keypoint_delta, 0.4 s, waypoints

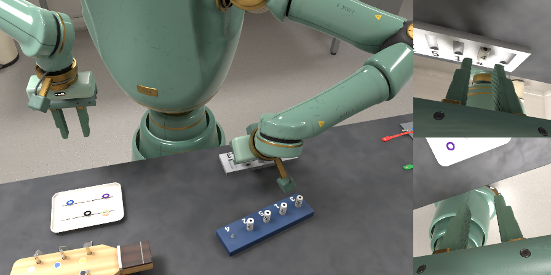R -260 529 582, 0 100 -1, -99 0 -13, 30. L 90 623 609, -16 81 57, -96 -1 -27, 26. Camera 663, 0 69 73, 100 0 0

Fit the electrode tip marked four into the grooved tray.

R500500500 L497441514508522466508522466
